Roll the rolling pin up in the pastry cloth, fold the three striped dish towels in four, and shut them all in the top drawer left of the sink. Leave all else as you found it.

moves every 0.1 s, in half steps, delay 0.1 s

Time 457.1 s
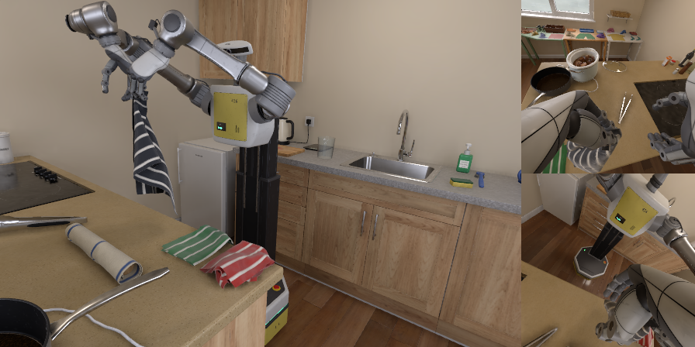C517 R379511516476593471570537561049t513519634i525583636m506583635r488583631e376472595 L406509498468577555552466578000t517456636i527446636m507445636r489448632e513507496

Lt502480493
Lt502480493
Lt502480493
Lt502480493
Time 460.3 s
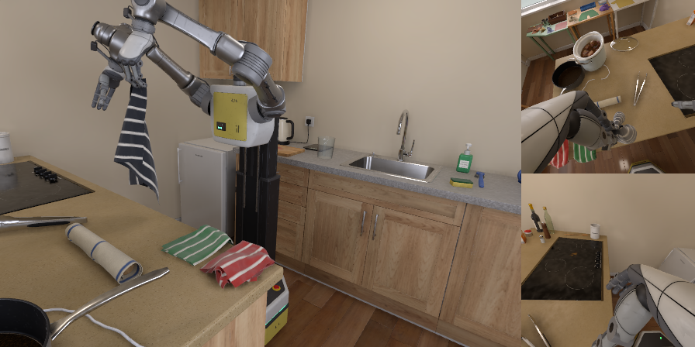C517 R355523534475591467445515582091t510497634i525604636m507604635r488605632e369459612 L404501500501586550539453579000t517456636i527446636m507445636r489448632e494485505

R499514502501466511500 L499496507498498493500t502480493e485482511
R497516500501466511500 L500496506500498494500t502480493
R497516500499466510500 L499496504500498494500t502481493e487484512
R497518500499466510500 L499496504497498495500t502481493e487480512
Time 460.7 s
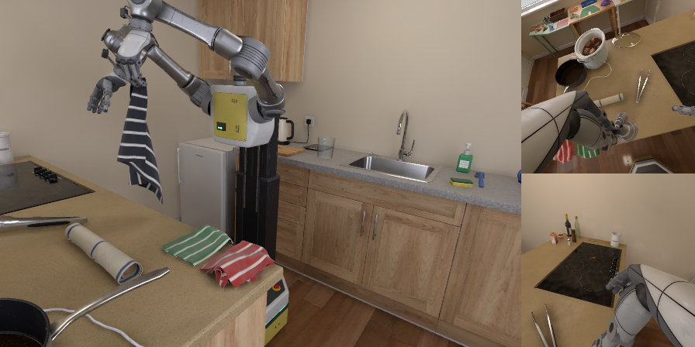C517 R354526533476589462425508566091t510497634i525604636m507604635r488605632e368457616 L403501501505587550536452580000t517456636i527446636m507445636r489448632e492480507

R497516500499466510500 L499494504497498495500t502480493e487482512
R497516500501466511500 L499496507500500494500t502480493e484484513
R496518499501468511500 L500496506500500494500t502481493e484484513
R497518497501468511500 L500496503498498493500t502481493e483486514
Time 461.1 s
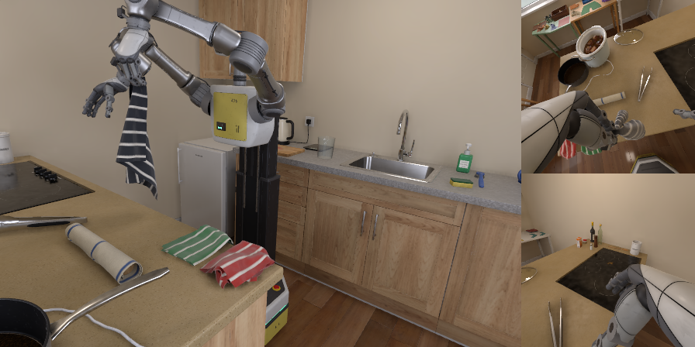C517 R353530532480588457410501544091t510497634i525604636m507604635r488605632e365457620 L403501501509587549533451581000t517456636i527446636m507445636r489448632e491476509

R496516499499466510500 L500496503498498493500t502481493
R496516499499466510500e484504518 L500498506498500493500t502481493e484486513
R496516499499466510500e486504517 L500496506497500495500t502481493e485484514
R497514500501466511500 L502498504498498496500t502480493e484492510
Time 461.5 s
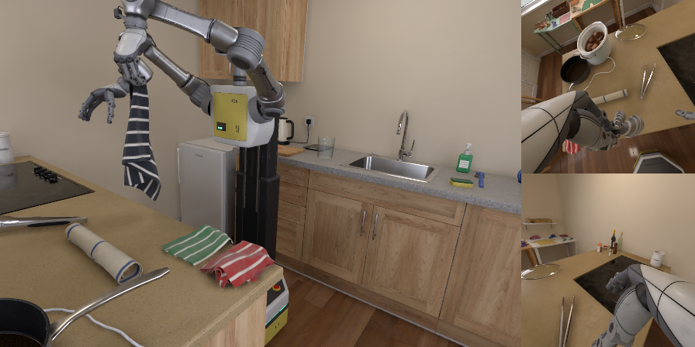C517 R352535531484587453402494520091t510497634i525604636m507604635r488605632e362457624 L403500501513587548530450581000t517456635i527446636m507445636r489448632e489472512

R497512500498466509500 L502498504500498494500t502480493e481498510
R494512498490470502500 Lt502481493e482496508
R493514499485474495500 Lt502481493
R496514499481474489500 L500498503498500499500t502481493
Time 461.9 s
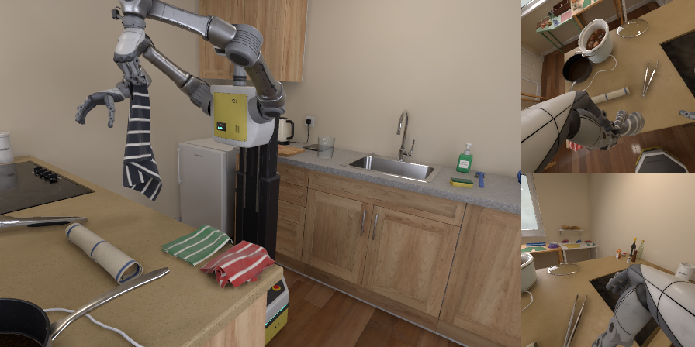C517 R351538530492585448401488496091t510497634i525604636m507604635r488605632e358459630 L403500502515586548527450582000t517456636i527446636m507445636r489448632e487470514

R498512499478476486500 Lt502481493
R498512499476476485500 Lt502481493
R501512496476476485500 Lt502481493
R502514494478476483500 Lt502481493
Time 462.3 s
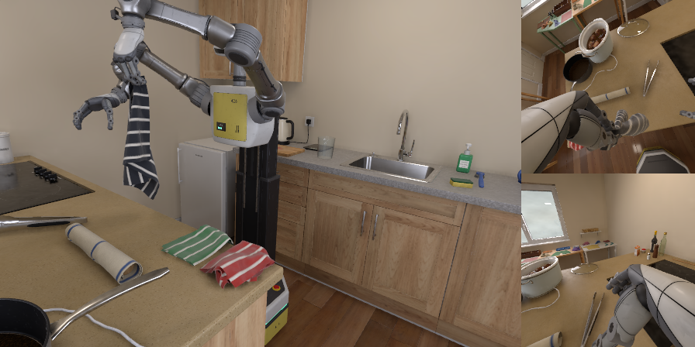C517 R351541528510576436402494479091t510497634i525604636m507604635r488605632e349465640 L403500502516587547527450582000t517456635i527446636m507445636r489448632e487470514

R504514493478476483500 Lt502481493
R502514491476476482500 Lt502480493
R504512490475476483500 Lt502480493
R505512488476476485500 Lt502481493
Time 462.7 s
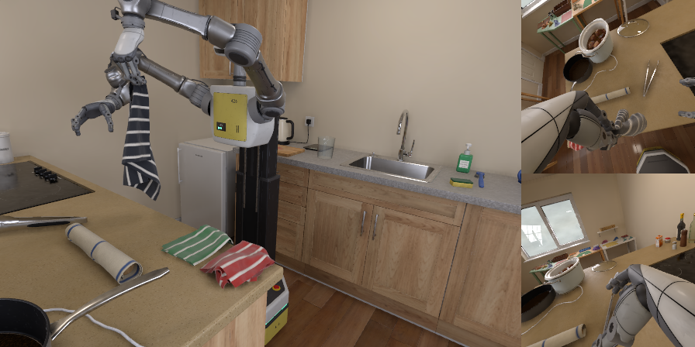C517 R352544526530563428408501462091t510497634i525604636m507604635r488605632e342474647 L403500502516587547527450582000t517456635i527446636m507445636r489448632e487470514

R508512488478476483500 Lt502481493
R508512488478476483500 Lt502481493
R509512487476478485500 Lt502481493
R507512485476478485500e469600508 Lt502481493
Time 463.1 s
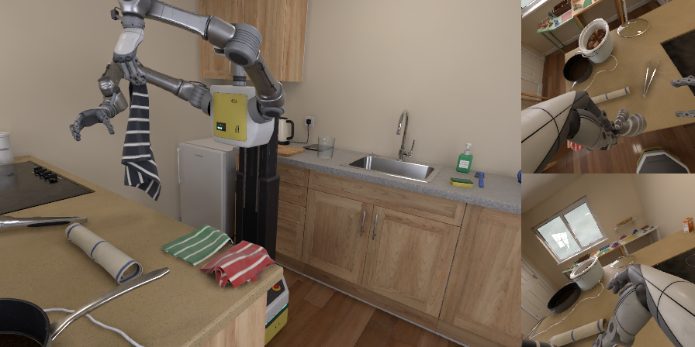C517 R354546523550546427417503445091t510497634i525604636m507604635r488605632e335487651 L403500502516587547527450582000t517456635i527446636m507445636r489448632e487470514

R507510485476476482500e474604506 Lt502481493
R507510485476476482500 Lt502481493
R507510485478480483500 Lt502480493
R506504490487488491500 Lt502480493
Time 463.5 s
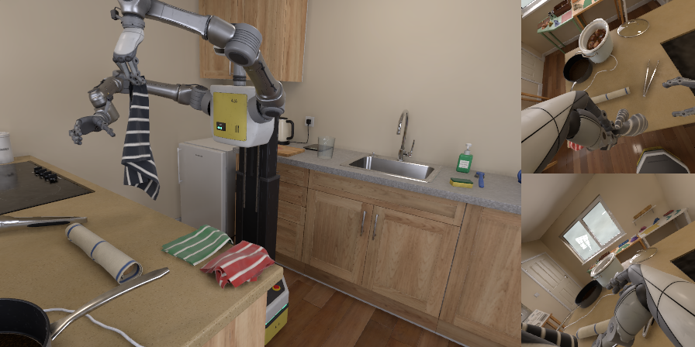C517 R357548520567528431428501430091t510497634i525604636m507604635r488605632e330505653 L402500502516587547527450582000t517456635i527446636m507445636r489448632e487470514

Lt502481493
Lt502481493
R504498501 Lt502481493
Lt502481493
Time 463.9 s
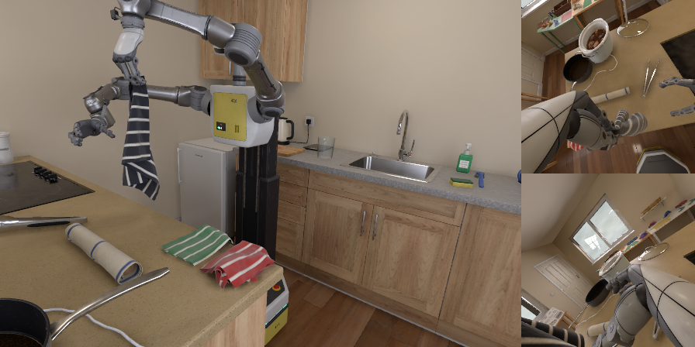C517 R357548519572522434432500427091t510497634i525604636m507604635r488605632e330511652 L403500502516587547527450582000t517456635i527446636m507445636r489448632e487470514

Lt502481493
R504498498498500499500 L504500498t502481493
R507498495 L507500498t502480493
Lt502480493
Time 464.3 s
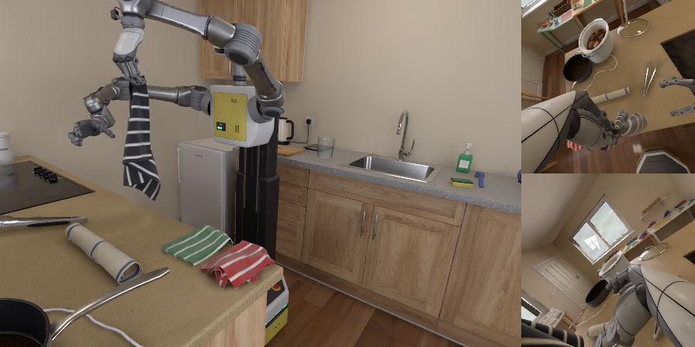C517 R357548518572521434432500427091t510497634i525604636m507604635r488605632e330512652 L403500502516587547527450582000t517456635i527446636m507446636r489448632e487470514

Lt502481493
Lt502481493
Lt502481493
Lt502481493
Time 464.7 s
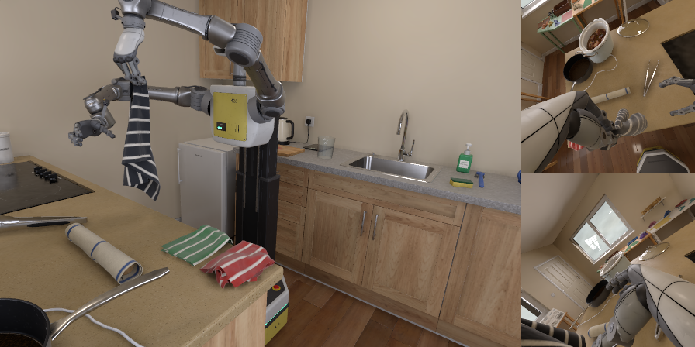C517 R358548518572521434432500427091t510497634i525604636m507604635r488605632e330513652 L403500501516587547527450582000t517456635i527446636m507446636r489448632e487470514

R503498500 Lt502481493
Lt502481493
Lt502481493
L504498501t502480493
Lt502480493
Lt502481493
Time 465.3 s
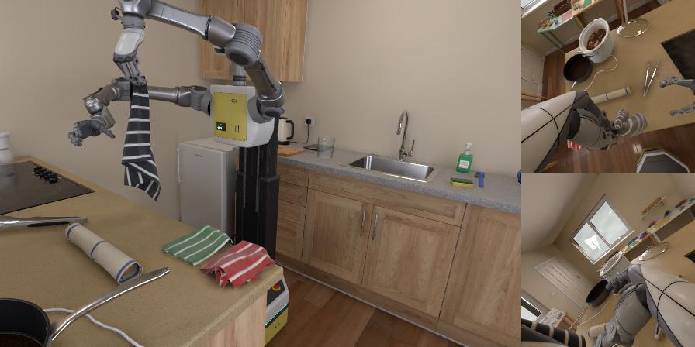C517 R358548518572521434432500427091t510497634i525604636m507604635r488605632e330513651 L403500501516587547527450582000t517456635i527446636m507446636r489448632e487470514

Lt502481493
Lt502481493
Lt502481493
Lt502481493
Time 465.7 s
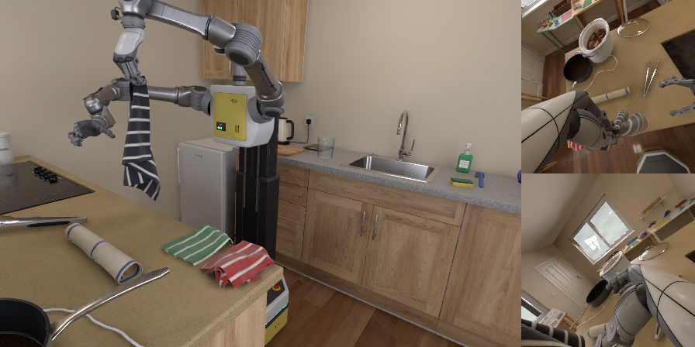C517 R358548518572521434432500427091t510497634i525604636m507604635r488605632e330513651 L403500501516587547527450582000t517456635i527446636m507446636r489448632e487470514

Lt502481493
Lt502481493
Lt502481493
R503500503 L504498501500506500500t502481493
R503504503 L504498501500518500500t502480493
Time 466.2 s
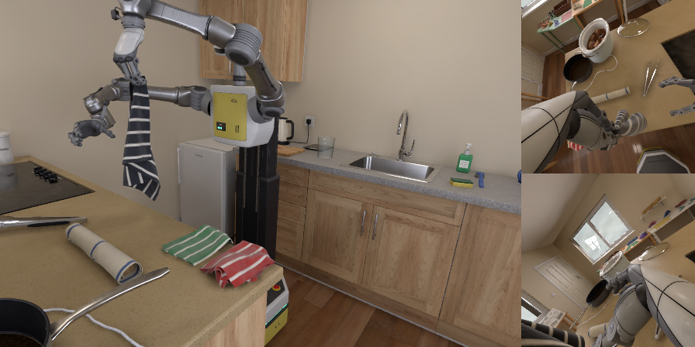C517 R358548518572521434432500427091t510497634i525604636m507604635r488605632e330513651 L403500501516587547527450582000t517456635i527446636m507446636r489448632e487470514

R506506502 L502498501502528501500t502480493
R506508502 L502500501502534501500t502481493
R505508504 L504500501500534500500t502481493e489506501
R505508504 L504498501500534500500t502481493
